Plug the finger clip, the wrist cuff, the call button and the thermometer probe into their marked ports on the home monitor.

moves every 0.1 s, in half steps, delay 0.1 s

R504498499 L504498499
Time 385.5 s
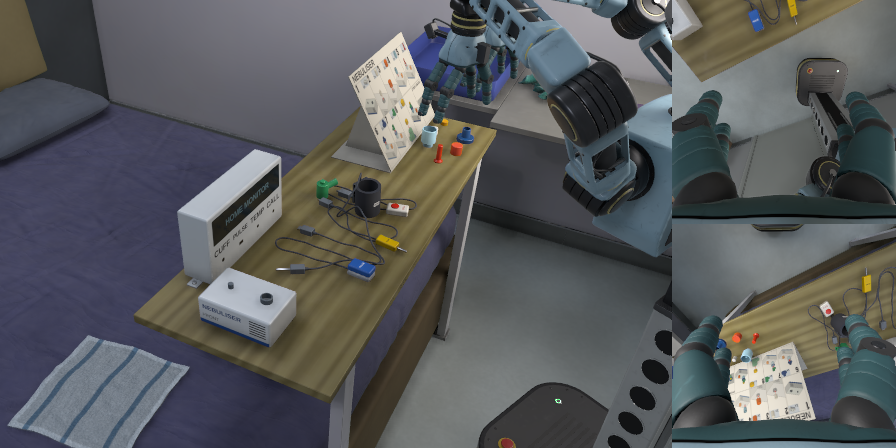C536 R592639600500600500424500436112t519434631i519566631m481566631r481434631e668599601 L558620522500600500577500564112t519566631i519434631m481434631r481566631e592589458

B501502503
B502508510
B505517521
B507526532
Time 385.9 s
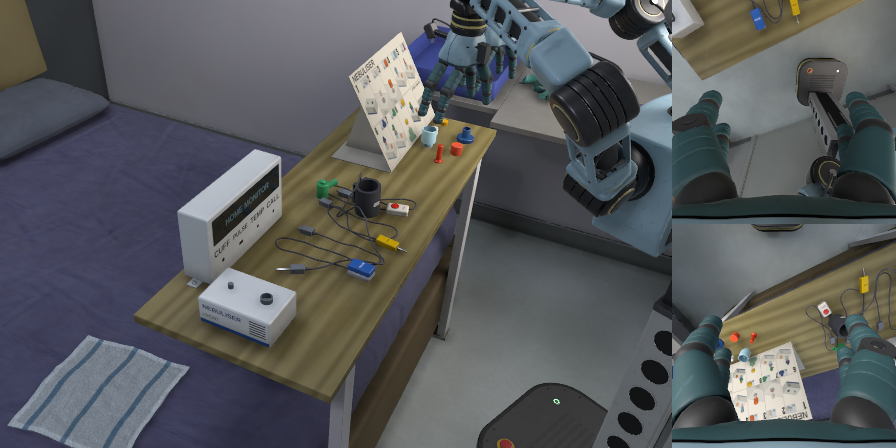C536 R588639597500600500425500433112t519434631i519566631m481566631r481434631e662599599 L557620518500600499575501566112t519566631i519434631m481434631r481566631e591589454

B509534542
B511541551
B512548559
B513554566
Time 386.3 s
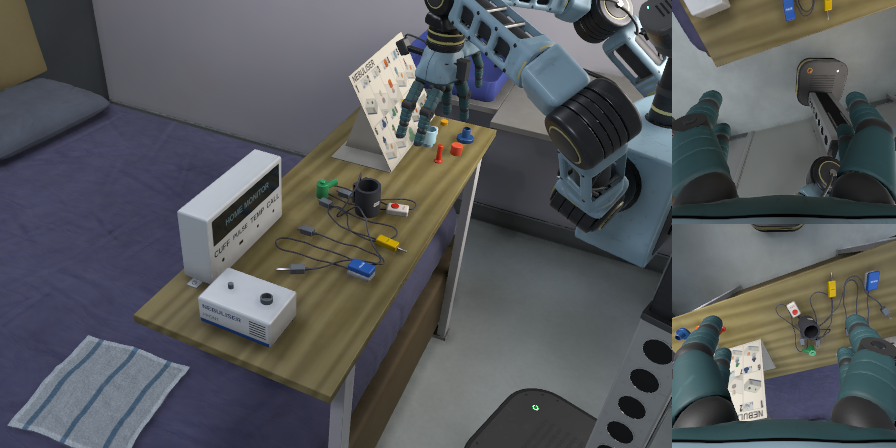C536 R562639576500600500435500424112t519434631i519566631m481566631r481434631e636599589 L542620494500600500565500576112t519566631i519434631m481434631r481566631e586589435

B514558571
B515562576
B515564579
B514565580
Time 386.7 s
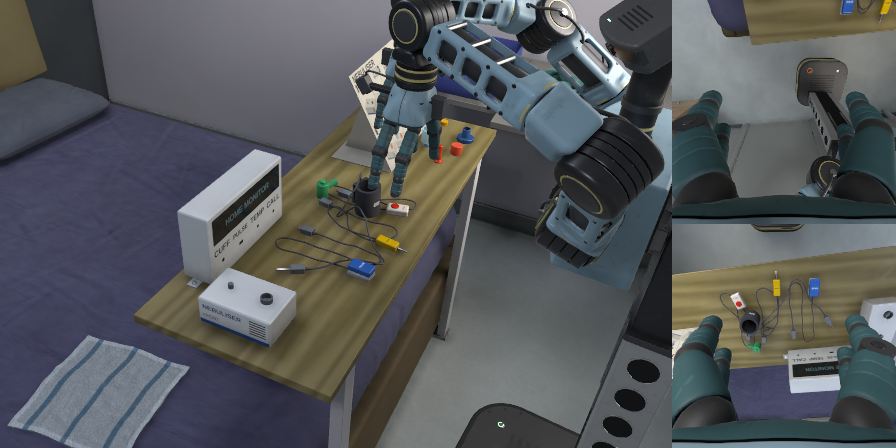C536 R530639538500600500453500412112t519434631i519566631m481566631r481434631e599599566 L527620453500600500547500588112t519566631i519434631m481434631r481566631e583589405

B514564579
B514563577
B514560574
R505500505 B513555569
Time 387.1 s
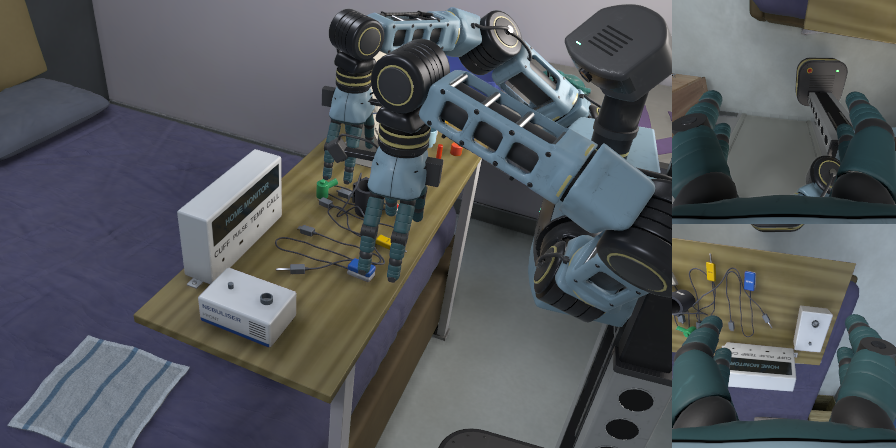C536 R506639491500600500474500404112t519434631i519566631m481566631r481434631e568599535 L522620408500600500527500596112t519566631i519434631m481434631r481566631e587589374

B512550562
B511544554
B510537546
B508529537
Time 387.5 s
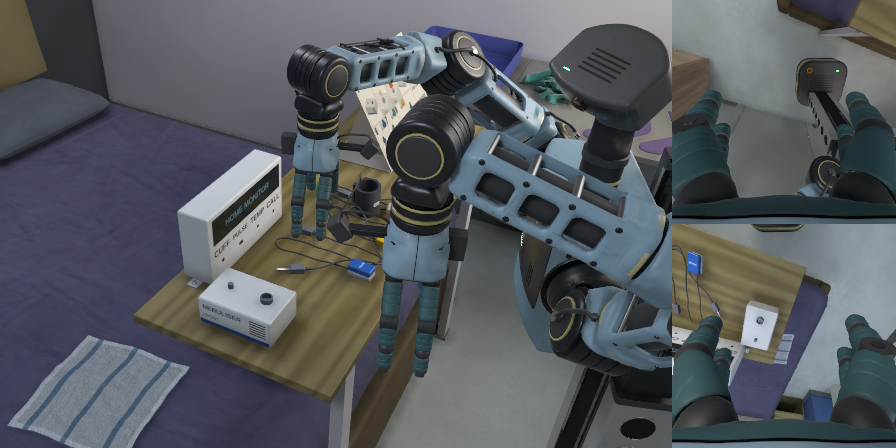C536 R495639455500600501489501401112t519434631i519566631m481566631r481434631e549599509 L525620375500600500511500599112t519566631i519434631m481434631r481566631e594589353

B506521526
B504512515
hold
hold
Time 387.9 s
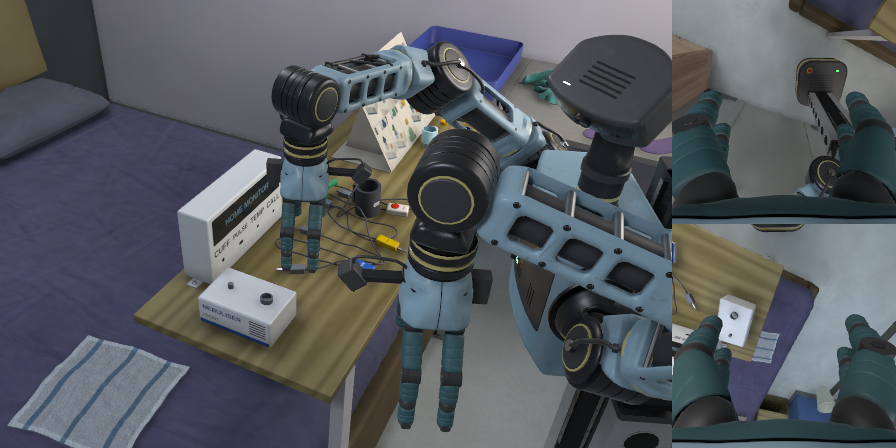C536 R493639443500600501495501400112t519434631i519566631m481566631r481434631e544599500 L527620365500600500506500600112t519566631i519434631m481434631r481566631e597589346

hold
hold
hold
hold
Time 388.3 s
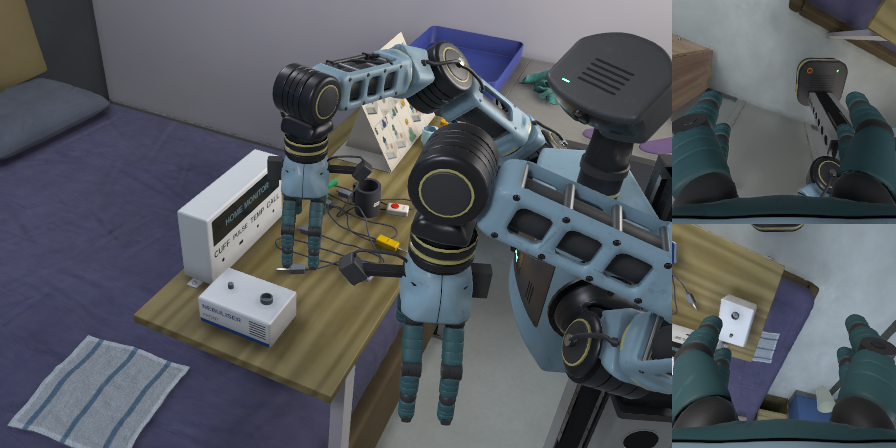C536 R493639444500600500494500400112t519434631i519566631m481566631r481434631e544599499 L527620366500600500506500600112t519566631i519434631m481434631r481566631e596589346

hold
hold
R505514528500498500500t500503500i500497500m500497500r500503500
R507534548t500512500i500488500m500488500r500512500
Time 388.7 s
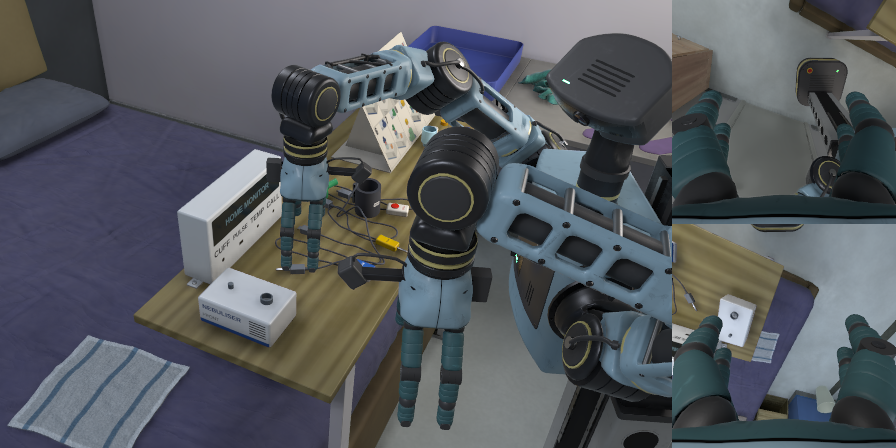C536 R493639444500600500495500400112t519435631i519565631m481565631r481435631e544599500 L527620366500600500506500600112t519566631i519434631m481434631r481566631e597589346

R509556578500496500500
R511572602500494500500t500511500i500489500m500489500r500511500e502500611
R512582618500492498500t500511499i500490499m500490499r500510499e507506620
R514588624500492498500t500511500i500489500m500489500r500511500e512512616
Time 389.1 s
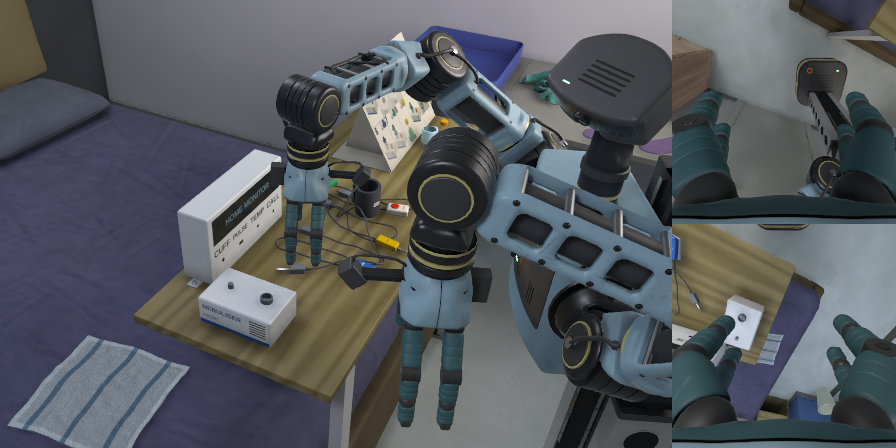C536 R494647455500600500497500400089t519448631i519553632m481553631r481447632e544599511 L527620366500600500506500600112t519566631i519434631m481434631r481566631e596589346

R514590624500492498500t500511500i500489500m500489500r500511500e513522612
R513590622500492498500t500512500i500488500m500488500r500512500e518528607
R514590624500492498500t500512500i500489500m500489500r500511500e521534602
R514590624501492498500t500512500i500489500m500489500r500511500e524536597
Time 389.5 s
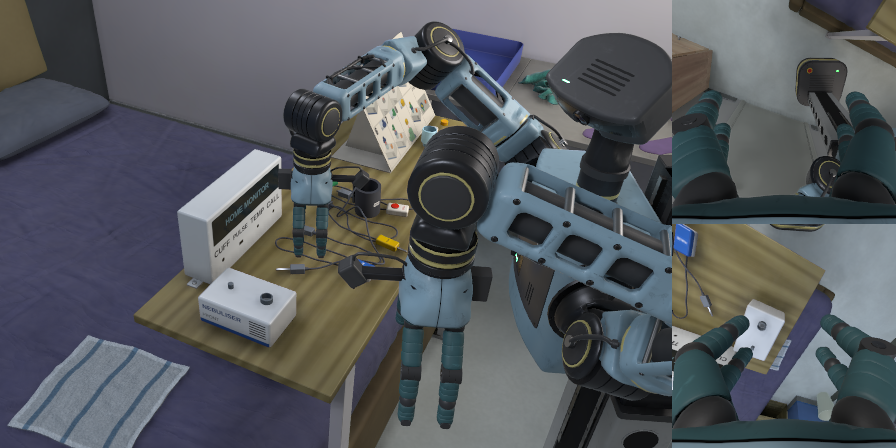C536 R495661474500600500501500400062t519462631i519540631m481540631r481460631e546601529 L527620366500600500506500600112t519566631i519434631m481434631r481566631e597589346

R512590625501492498500t500511500i500488500m500488500r500512500e526540590
R512590625501492498500t500505500i500489500m500489500r500511500e529542586
R512590625501492498500t500505500i500495500m500495500r500505500
R513592622500492500500t500501500e533564585
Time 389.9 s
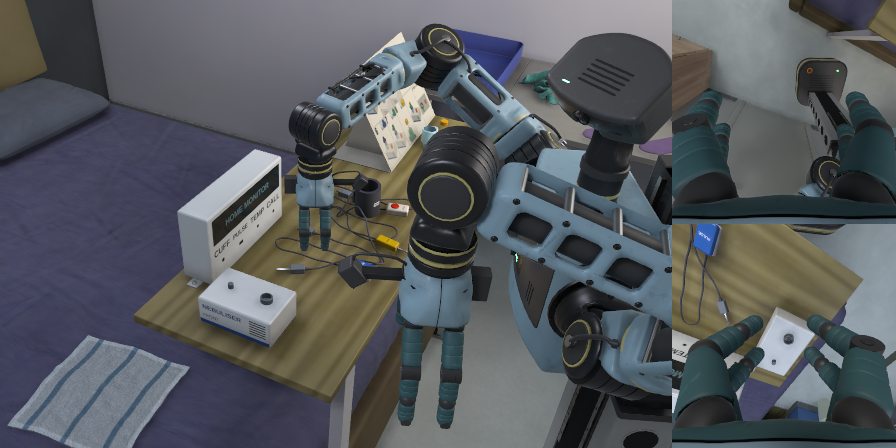C536 R496677495501600500506500400038t519473631i519527631m481527631r481473631e551609547 L527620366500600500506500600112t519566631i519434631m481434631r481566631e597589346

R513594620500492500500t500508498i500490497m500490497r500510497e534572580
R510594619500492500500t500501499i500498499m500498499r500502499e535582576
R506598616502490500500t500506499i500490498m500490498r500510498
R502600611501490498500t500497501i500502501m500502501r500498501e526574549
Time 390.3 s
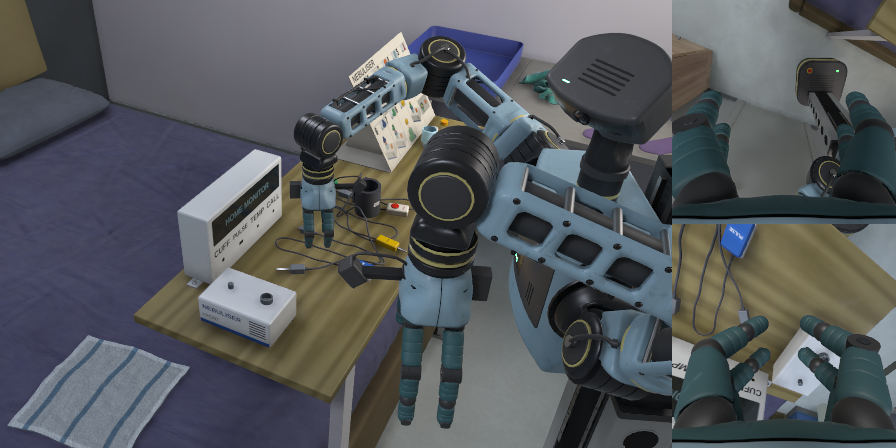C536 R497691513502600499511499401028t519478630i519522630m481522630r481478630e556620559 L527620366500600500506500600112t519566631i519434631m481434631r481566631e596589346

R497602597e519570536
R493600582
R487592563502498501500
R486580545502498501500
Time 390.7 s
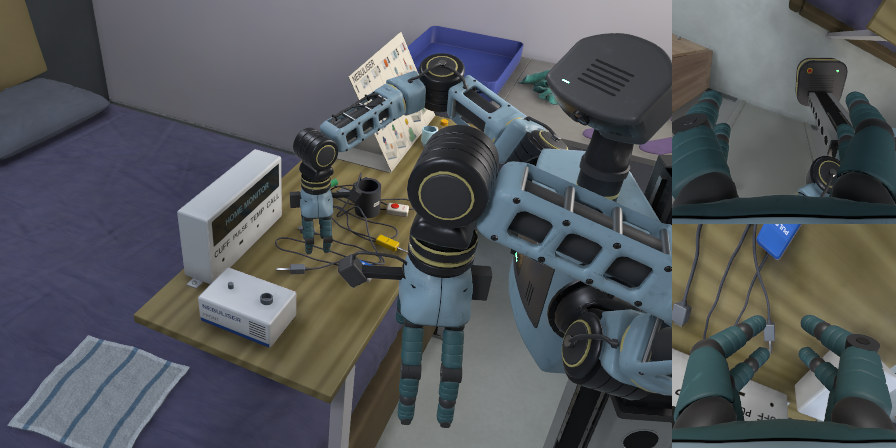C536 R496707527503600500514499401032t519475631i519524631m481524631r481476631e558630564 L527620366500600500506500600112t519566631i519434631m481434631r481566631e596589346

R488554526
hold
hold
hold
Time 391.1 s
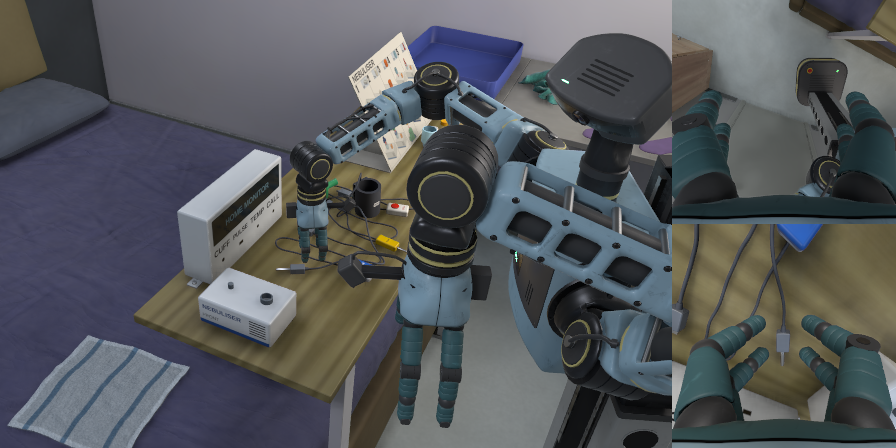C536 R494714530503600500514500401033t519475631i519524631m481524631r481476631e557633563 L527620366500600500506500600112t519566631i519434631m481434631r481566631e596589346

hold
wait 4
R504498499
hold
hold
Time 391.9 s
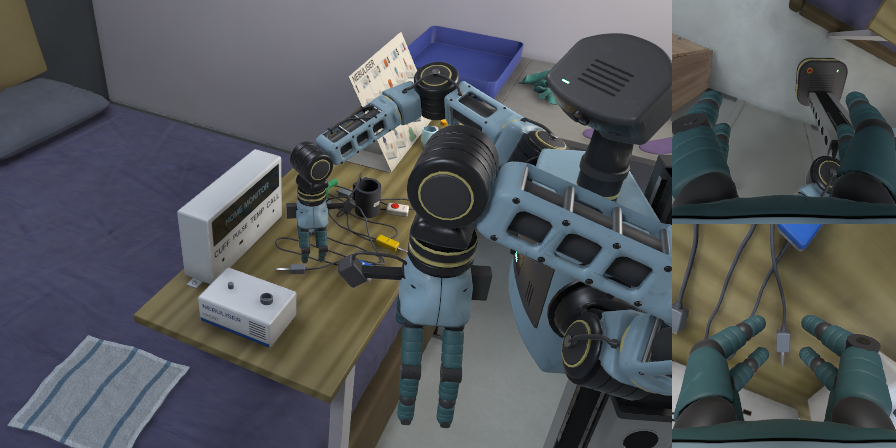C536 R495714530502600500514500401033t519475631i519524631m481524631r481476631e557633564 L527620366500600500506500600112t519566631i519434631m481434631r481566631e596589346

R502498500
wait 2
R500518500500502500500
R500540500500504500500
R500556500500506500500
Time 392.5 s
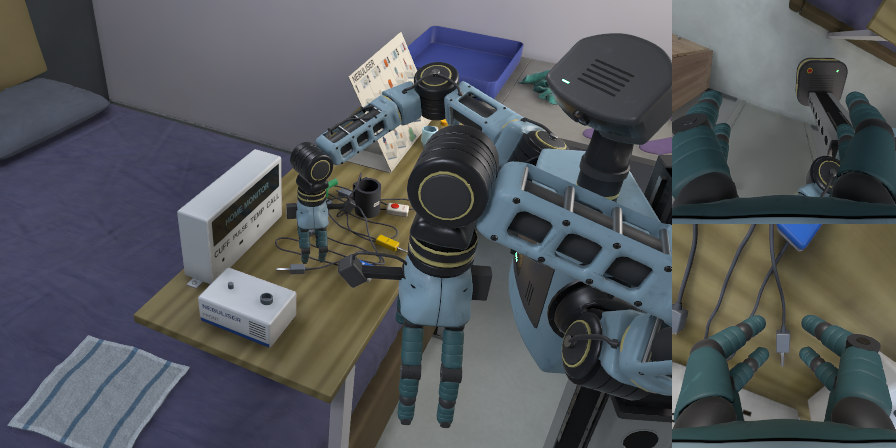C536 R494716530503600500514500401033t519475631i519524631m481524631r481476631e557633563 L527620366500600500506500600112t519566631i519434631m481434631r481566631e596589346

R500558500500506502500e488528495
R500552500e488530495
R502544500
R502528500
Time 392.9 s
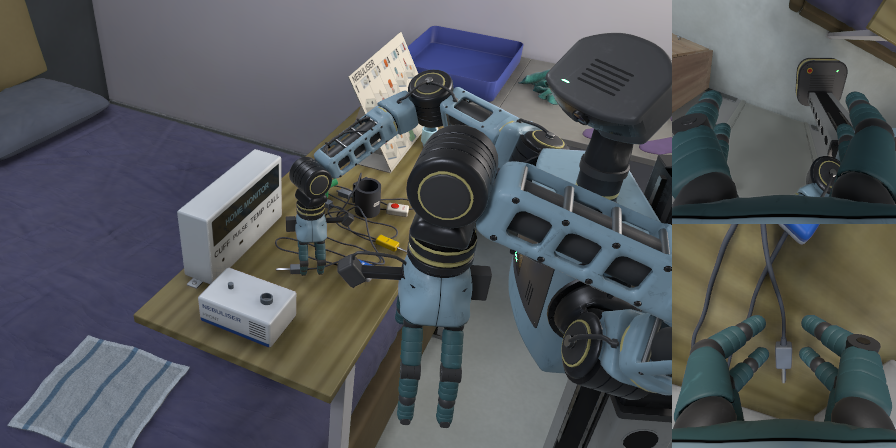C536 R494724530502600500511500401033t519475631i519524631m481524631r481476631e555638562 L527620366500600500506500600112t519566631i519434631m481434631r481566631e597589346

hold
R502506500
hold
hold
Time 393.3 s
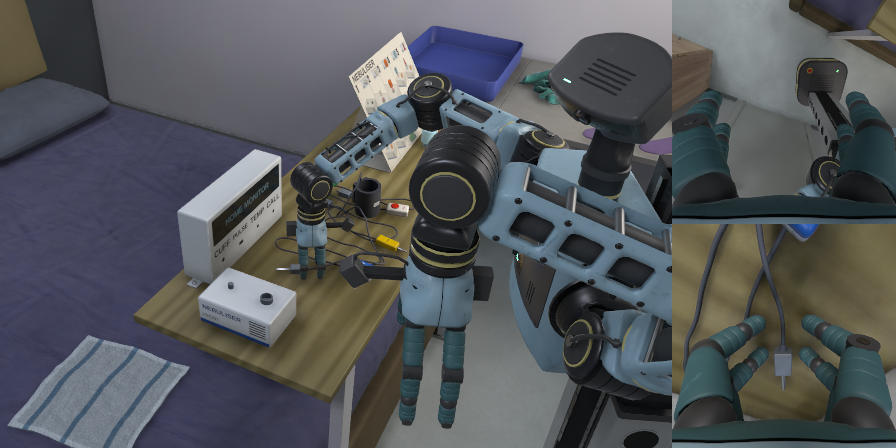C536 R494725530501600500511500401033t519475631i519524631m481524631r481475631e555638562 L527620366500600500506500600112t519566631i519434631m481434631r481566631e596589346

R502502501t500505500i500495500m500496500r500505500
R503500503
R503498503t500505500i500495500
Rt500505500i500495500m500496500r500505500
Rt500505500i500495500m500496500r500505500
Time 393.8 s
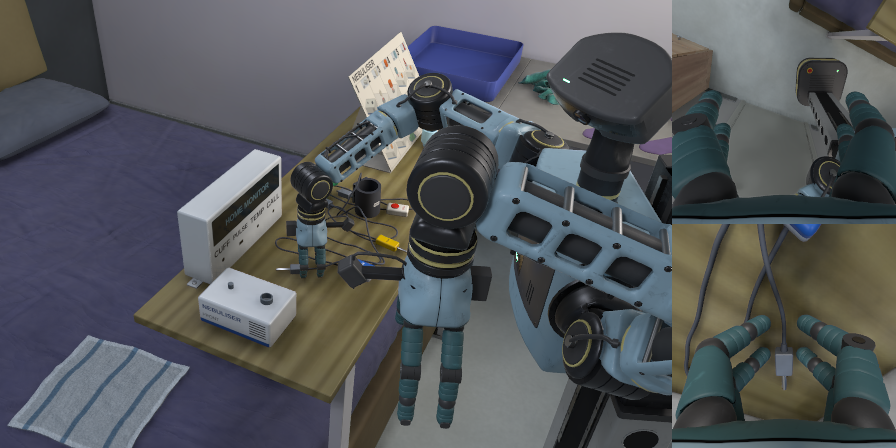C536 R494725530501600501511500401022t519481631i519519631m481520631r481478631e555638563 L526620366500600500506500600112t519566631i519434631m481434631r481566631e596589346

Rt500505500i500495500m500496500r500505500
Rt500505500i500495500m500496500r500505500
Rt500505500i500495500m500496500r500505500
Rt500505500i500495500m500496500r500505500
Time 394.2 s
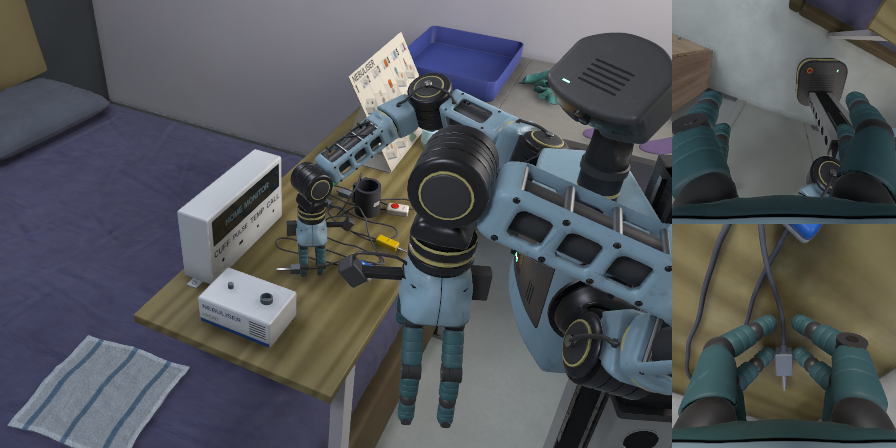C536 R494725530502600501511500401010t519487631i519513631m481516631r481483631e555638563 L527620366500600500506500600112t519566631i519434631m481434631r481566631e596589346

Rt500505500i500495500m500501500r500500499
Rt500505500i500495500r500500499
Rt500505500i500495500
Rt500506500i500495500
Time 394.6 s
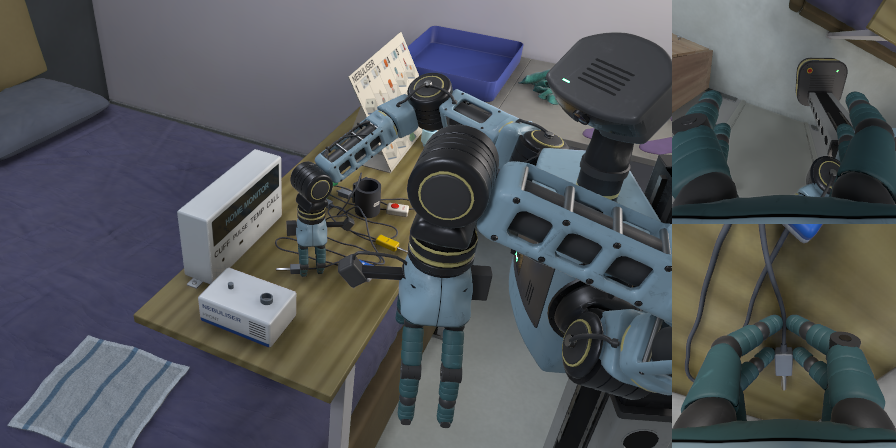C536 R494725530502600500511500401002t519492632i519510631m481517631r481482631e555638563 L527620366500600500506500600112t519566631i519434631m481434631r481566631e596589346

Rt500507499i500494499
Rt500509496i500488495m500490497r500510497
Rt500521487i500469481m500471486r500528486
Rt500529480i500459468m500460475r500539476
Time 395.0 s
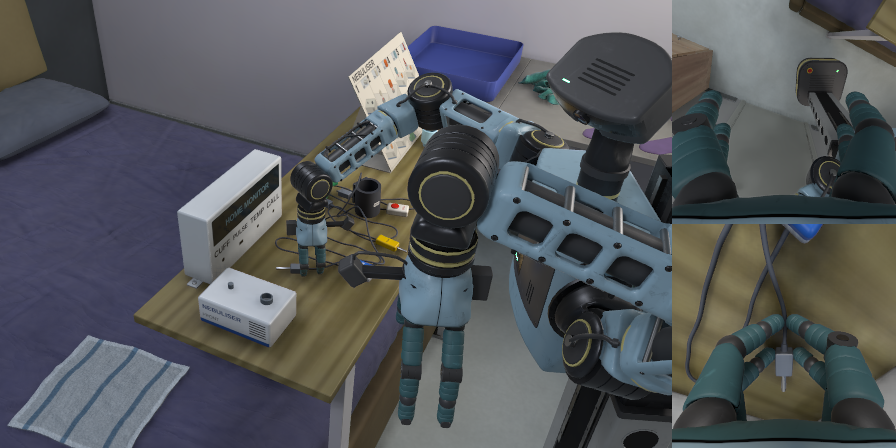C536 R494725530502600500511500401000t519493632i519509632m481515631r481485630e555638562 L527620366500600500506500600112t519566631i519434631m481434631r481566631e596589346

R501492494t500525484i500464475m500466480r500534481
R500480484t500511493i500481489m500480492r500520492
R496476460t500497498i500500498m500495499r500505499
R493482436t500494499i500505499m500499500r500502500
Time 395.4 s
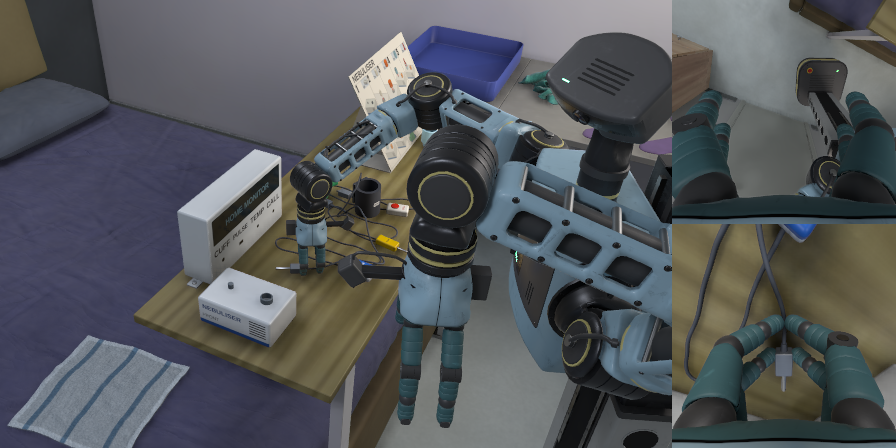C536 R494723528502600500511500401001t519491631i519508631m481515631r481485631e555638562 L527620366500600500506500600112t519566631i519434631m481434631r481566631e597589346

R492492424t500494500i500506500m500498500r500503500
R492498424i500506501m500496500r500504500
R494506440t500499501i500502501r500505500
R496516460m500495499
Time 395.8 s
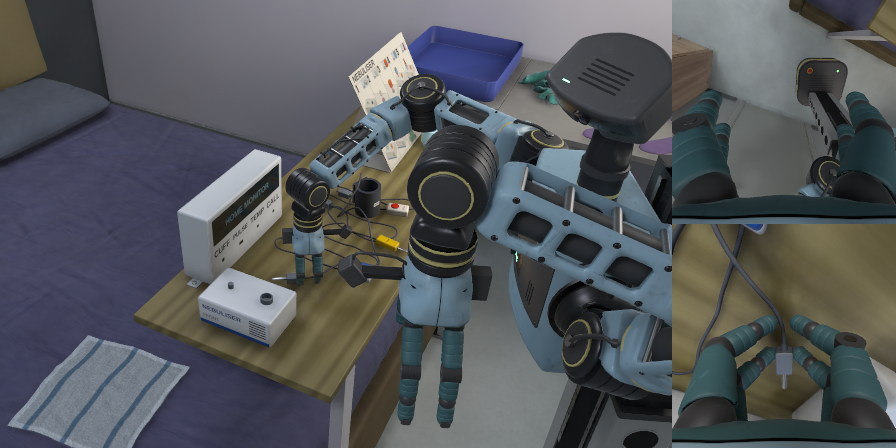C536 R493723517502600501511501401012t519486631i519514631m481516632r481484632e549638557 L526620366500600500506500600112t519566631i519434631m481434631r481566631e596589346

R499518480t500501500i500499500m500494499r500506499
Rm500494498
R501506498m500493498r500507498
Rm500493497r500507497
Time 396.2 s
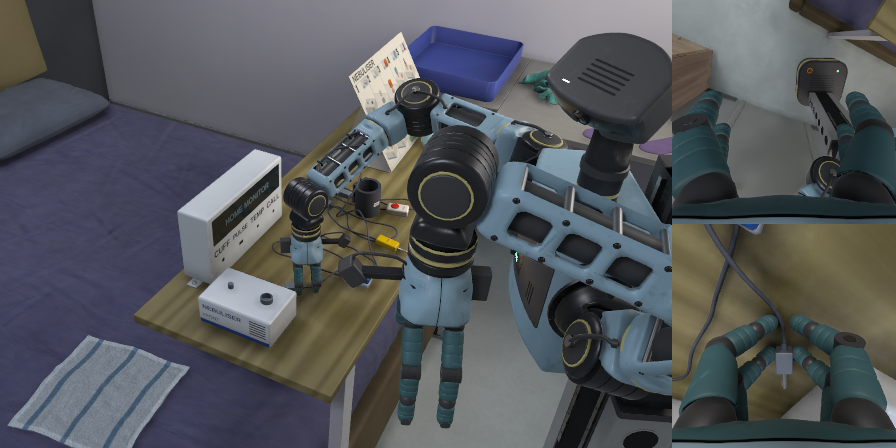C536 R492725515502600501511500401010t519487631i519513631m481516632r481484633e548639556 L527620366500600500506500600112t519566631i519434631m481434631r481566631e597589346

Rm500492497r500508497
hold
Rt500498500i500502500m500494497r500507497
Rt500488500i500511500m500504498r500497497
Rt500489500m500506497r500495497
Rm500507498r500494498
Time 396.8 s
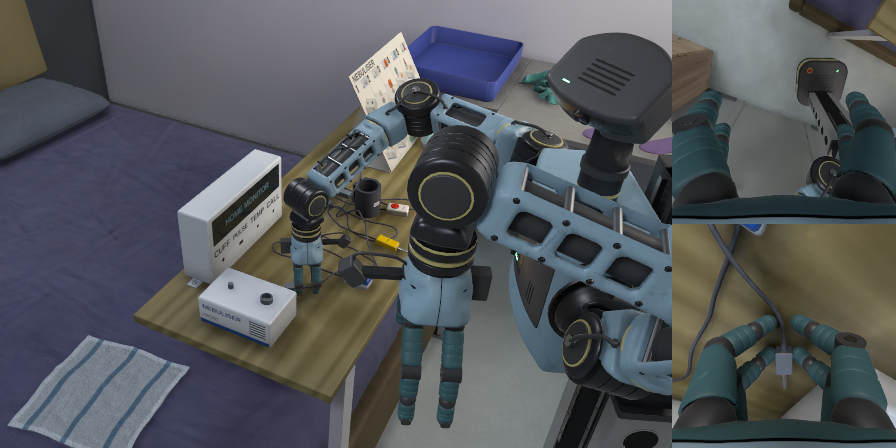C536 R492725515502600500511500401021t519481631i519518631m481517631r481483631e548639556 L527620366500600500506500600112t519566631i519434631m481434631r481566631e597589346

Rm500506500r500494500
Rr500495501
hold
Rm500502501r500498501
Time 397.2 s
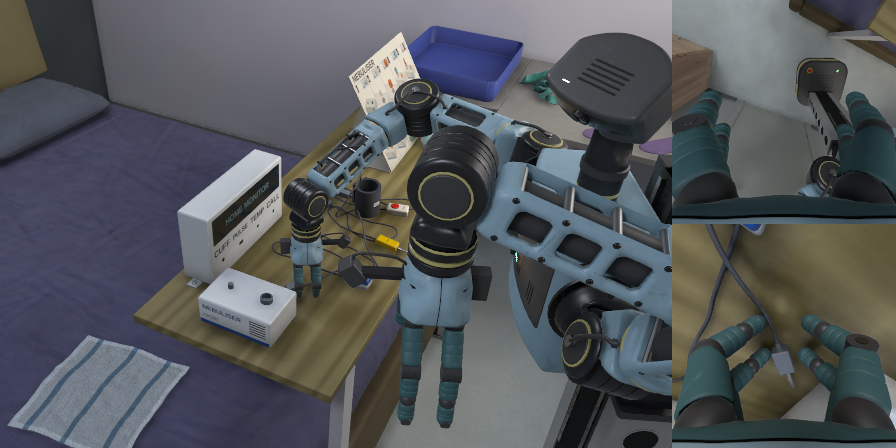C536 R492725514502600500511500401032t519476631i519524631m481523630r481477630e548639556 L527620366500600500506500600112t519566631i519434631m481434631r481566631e597589346

Rm500501501
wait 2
R502472500e502484501
R502446501500502500500e507470504
R503422514500504500500
R508416531500510500500
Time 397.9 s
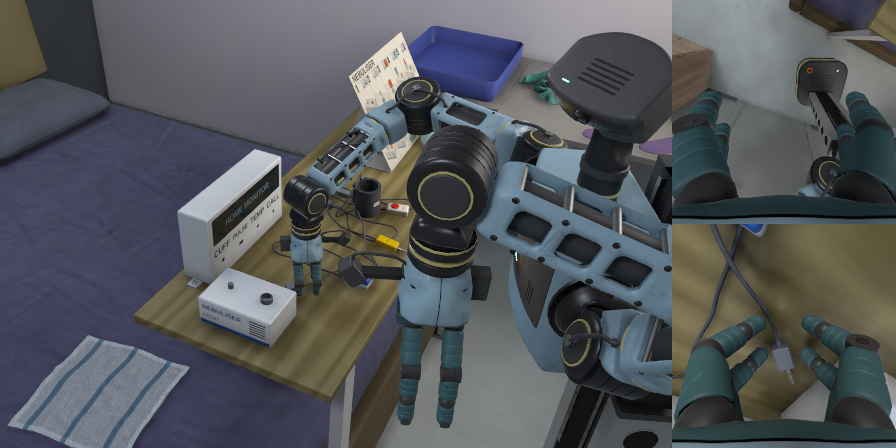C536 R492721515502600500511500401032t519476631i519524631m481525631r481475631e549636557 L527620366500600500506500600112t519566631i519434631m481434631r481566631e597589346

R510434567500520500500
R515460603500532498500
R520484633500542498500
R521494647500546498500e565506546
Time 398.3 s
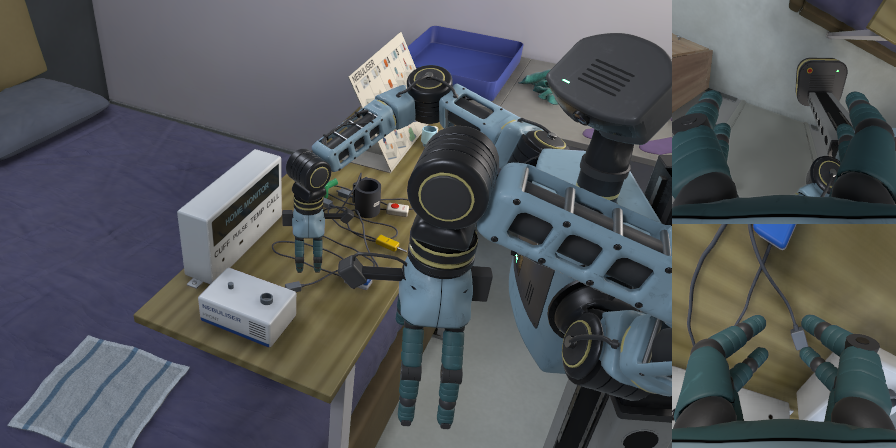C536 R493711525502600500500500400032t519476631i519524631m481525631r481475631e557634563 L527620366500600500506500600112t519566631i519434631m481434631r481566631e597589346

R522498651500548498500
R522500649500546498500
R521504635502546500500
R518512617502542500500
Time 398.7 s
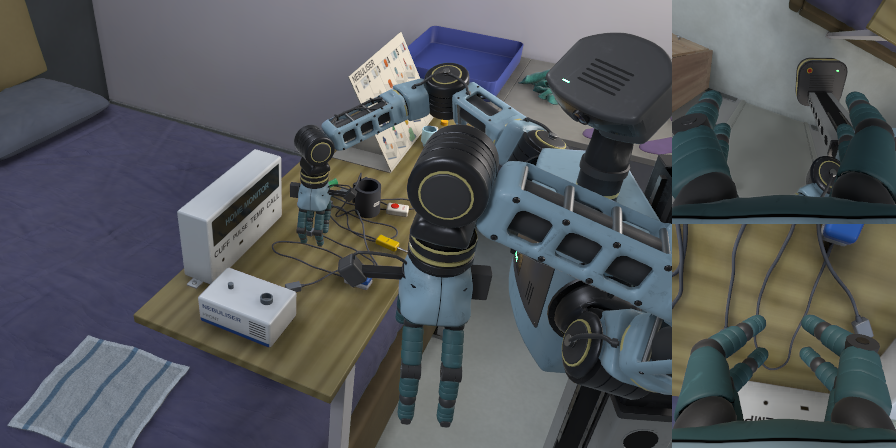C536 R496711548502600498475499403032t519476631i519524631m481525631r481475631e567635570 L527620366500600500506500600112t519566631i519434631m481434631r481566631e596589346

R515528589502530500500
R511540563
R507538535
R504524517
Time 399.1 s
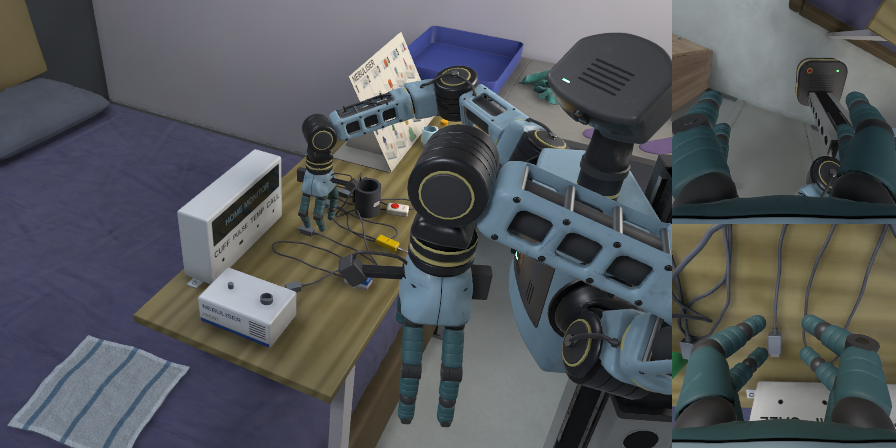C536 R498715561503600498460499408032t519476631i519524631m481524631r481475631e569638571 L527620366500600500506500600112t519566631i519434631m481434631r481566631e596589346

hold
hold
hold
hold
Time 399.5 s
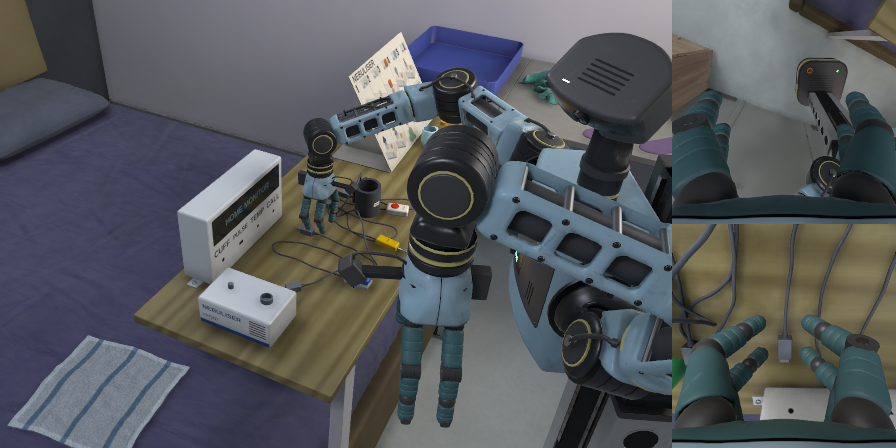C536 R498717563503600499460500408032t519476631i519524631m481524631r481475631e569638571 L527620366500600500506500600112t519566631i519434631m481434631r481566631e596589346

R500512498500502500500
R499526496500506502500
R499534496
R501534498500506502500
R501530498e486502493
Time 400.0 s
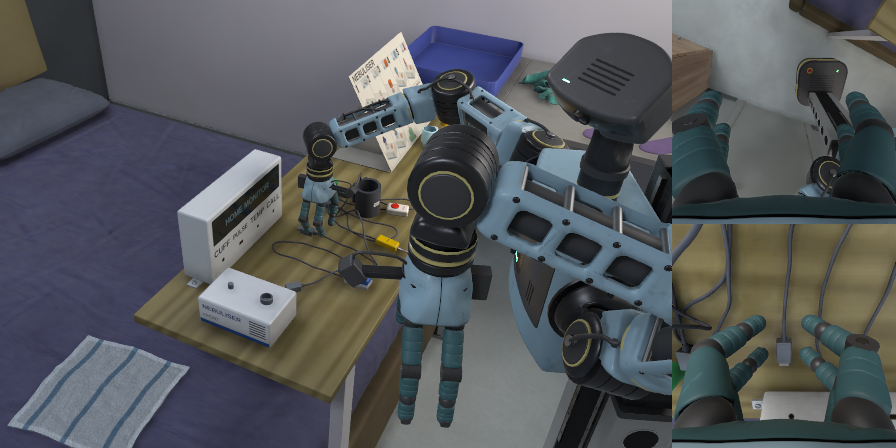C536 R498721563502600499458500409032t519476631i519524631m481524631r481475631e568640571 L527620366500600500506500600112t519566631i519434631m481434631r481566631e596589346

R502526500
hold
R502508500
hold
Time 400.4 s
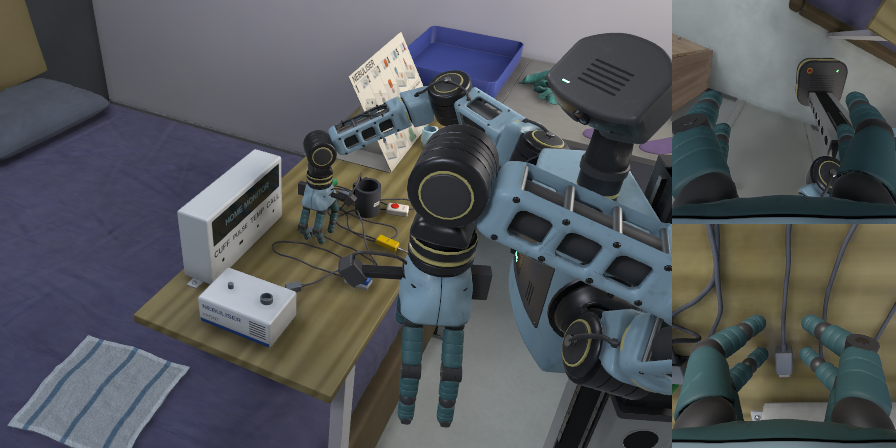C536 R498725563502600499457500410032t519476631i519524631m481524631r481475631e567640570 L527620366500600500506500600112t519566631i519434631m481434631r481566631e596589346

hold
hold
Rt500505500i500494500m500495500r500505500
hold
Rt500505500i500494500m500495500
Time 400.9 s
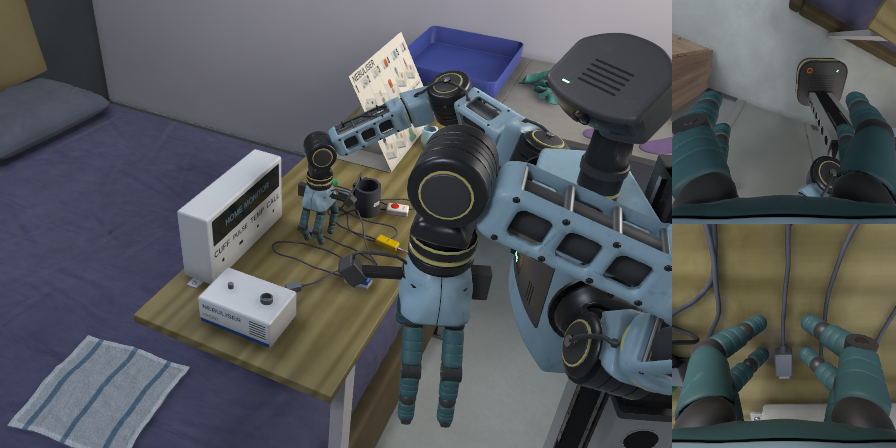C536 R498725563502600499457500410025t519479631i519521631m481522631r481478631e567640570 L527620366500600500506500600112t519566631i519434631m481434631r481566631e596589346

Rt500505500i500494500m500495500r500505500
Rt500505500i500494500m500495500r500504500
Rt500505500i500494500m500495500r500504500
Rt500505500i500494500m500495500r500504500
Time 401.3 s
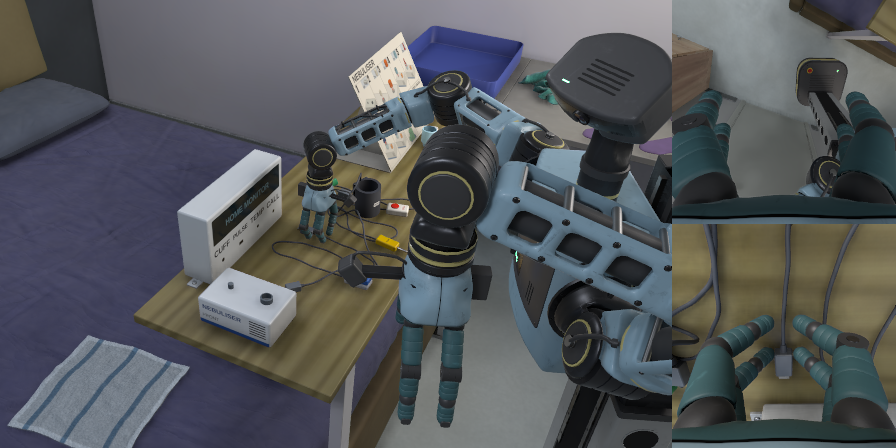C536 R498725563502600499457500410015t519484631i519515631m481517631r481482631e567640570 L527620366500600500506500600112t519566631i519434631m481434631r481566631e596589346

Rt500505500i500494500m500499500r500505500
Rt500505500i500494500r500499500
Rt500505500i500494500r500499500
Rt500505500i500494500
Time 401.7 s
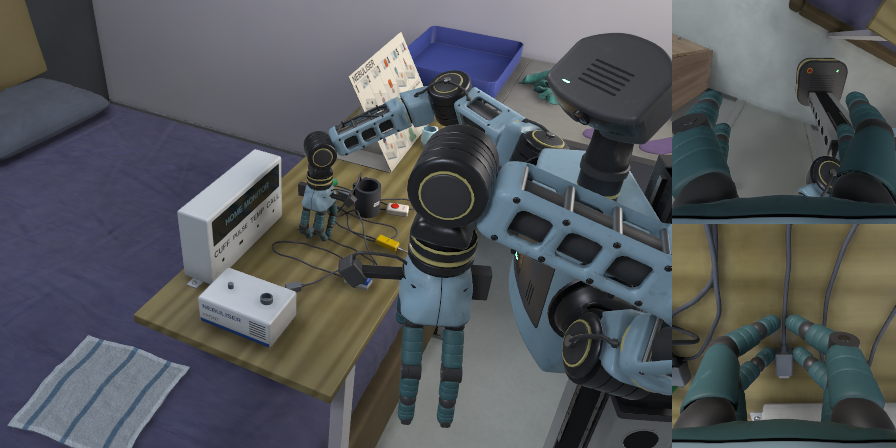C536 R498725563502600499457500410001t519491631i519508632m481517632r481483631e567640570 L527620366500600500506500600112t519566631i519434631m481434631r481566631e596589346

Rt500506500i500494500
Rt500506500i500493499
Rt500504499i500496499m500498500r500501500
Rt500516492i500477488m500479492r500521492
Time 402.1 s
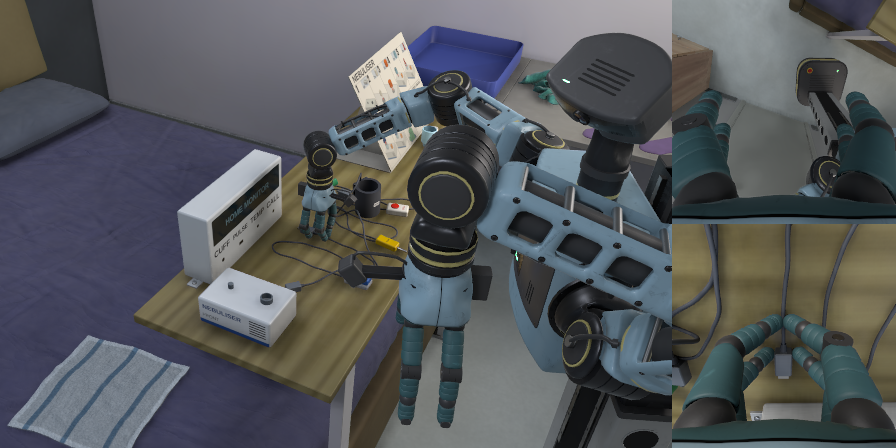C536 R498725563502600499457500410000t519492633i519507633m481516631r481482631e567639570 L527620366500600500506500600112t519566631i519434631m481434631r481566631e596589346

Rt500527483i500462472m500463478r500537479
Rt500534475i500454457m500455465r500546466
hold
Rr500544466
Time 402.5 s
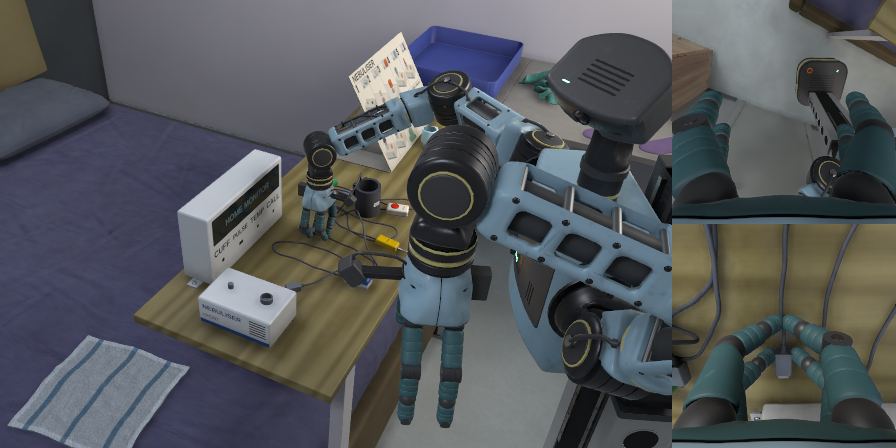C536 R498725563502600499457500410000t519496631i519505632m481514631r481485631e567640570 L527620366500600500506500600112t519566631i519434631m481434631r481566631e596589346

Ri500456459
Rt500530478
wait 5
R501472496t500527481i500459464m500459470r500541471
R495450487t500514491i500475482m500472485r500528485
R478442454502500501500t500498499i500499496m500491497r500510497
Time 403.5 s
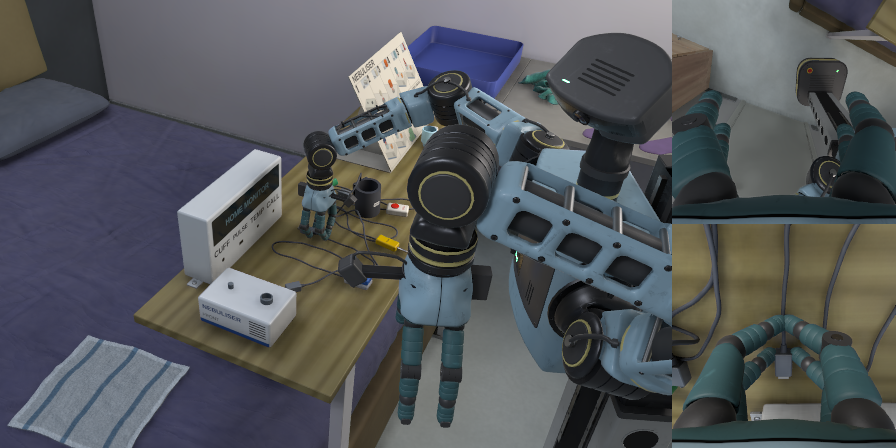C536 R498725562502600499457500410000t519496630i519505632m481514631r481485631e567639570 L527620366500600500506500600112t519566631i519434631m481434631r481566631e596589346

R462452419t500491501i500508499m500499500r500502500
R446470388503500503500i500508500
R435484370r500504499e420488450
R430492365501500504500m500496499r500505499e413490439
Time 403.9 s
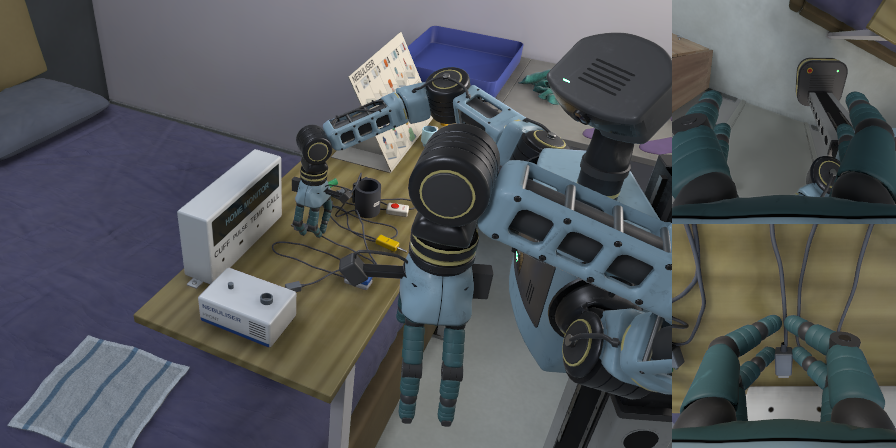C536 R492717551501600500457500410007t519488631i519511631m481516632r481483632e561637566 L527620366500600500506500600112t519566631i519434631m481434631r481566631e596589346

R426496372501500504500r500506499e411494429
R426498407501500504500m500495498r500506498e419500429
R429498445m500494498r500507498
R449498475
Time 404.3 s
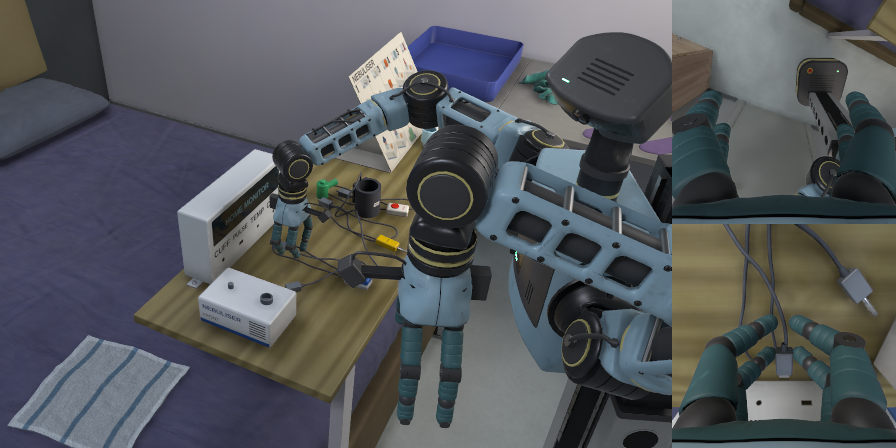C536 R481717533500600501457501410010t519487631i519513631m481516632r481484632e548636556 L527620366500600500506500600112t519566631i519434631m481434631r481566631e597589346

R471498493m500493498r500507498
R489498498m500492497r500508497
hold
Rm500491497r500509497
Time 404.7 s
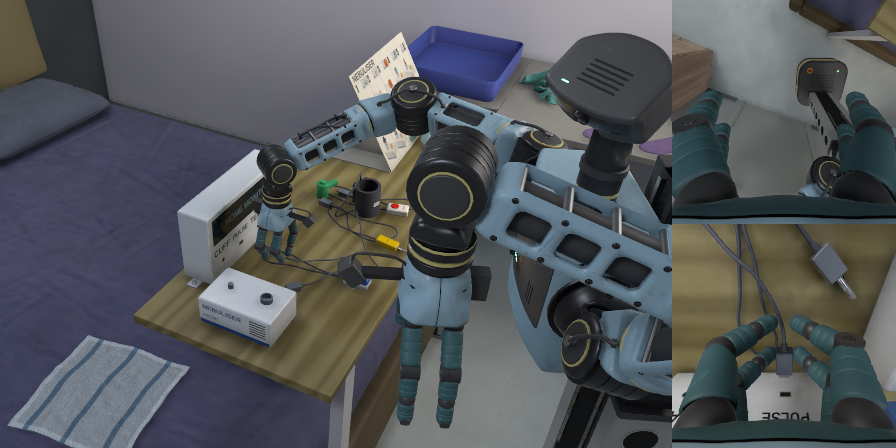C536 R475716531499600501457500410010t519487631i519513631m481516632r481484632e545637553 L527620366500600500506500600112t519566631i519434631m481434631r481566631e597589346

hold
Rm500490497
R495498503m500490496r500510496
R478498512
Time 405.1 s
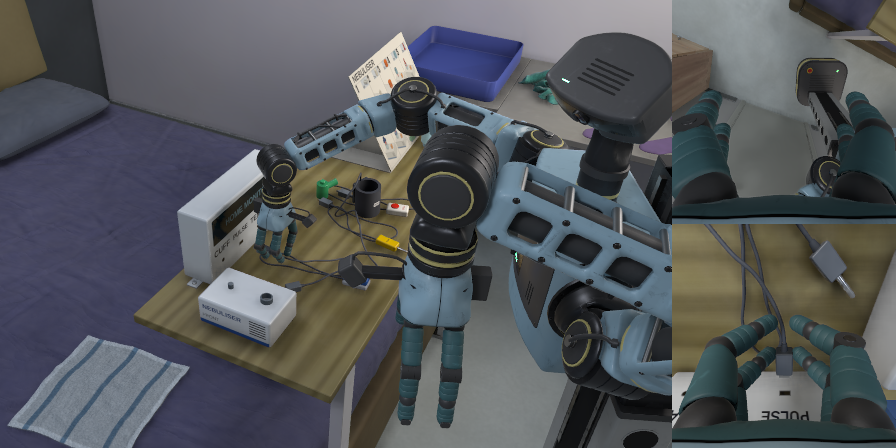C536 R475716531499600501457500410010t519487631i519513631m481516632r481485632e545637553 L527620366500600500506500600112t519566631i519434631m481434631r481566631e597589346

R463498517m500489496r500511496
R460498520
R465500517500500502500m500488496
R474498512501500506500r500512496
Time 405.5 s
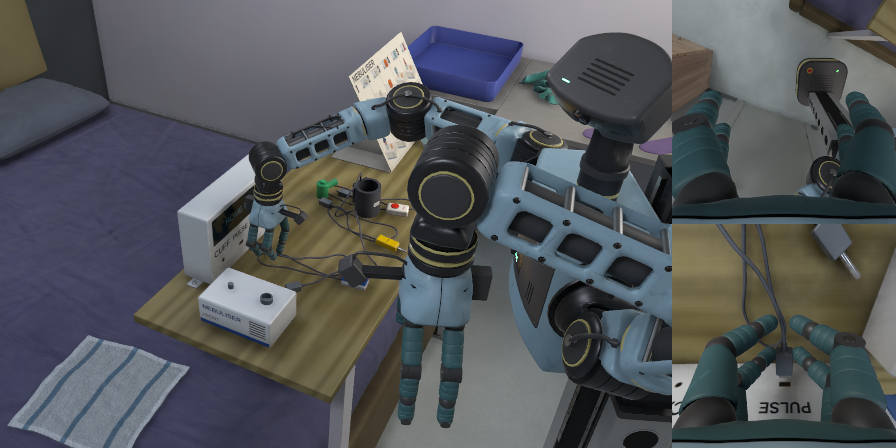C536 R469716534499600501457500410010t519487631i519513631m481516632r481485632e542639549 L526620366500600500506500600112t519566631i519434631m481434631r481566631e597589346

R484498510502500508500m500487495r500512495
R491498506504500509500r500513495
R495500505505500511500m500486495
R495500503507500513500
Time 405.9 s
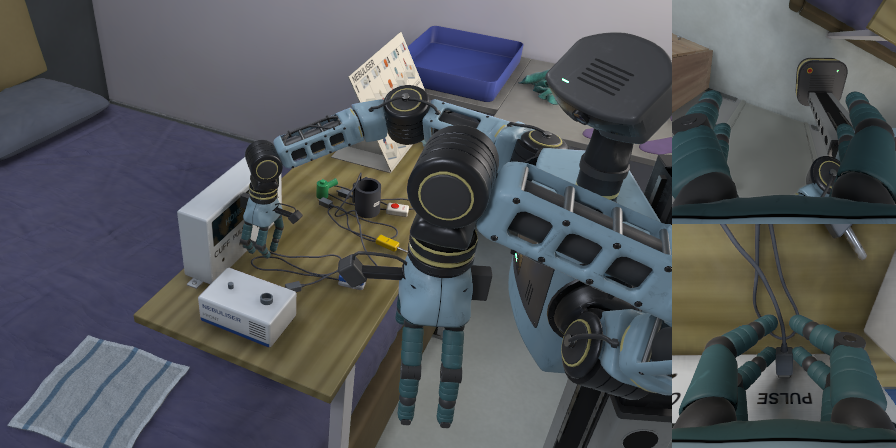C536 R467716535495600502457500410010t519487631i519513631m481516632r481485632e542639548 L527620366500600500506500600112t519566631i519434631m481434631r481566631e597589346

R495500503505500513500r500514495
R491500506505500511500m500485495
R488502509504500507500m500485494r500514494
R482504511r500515494
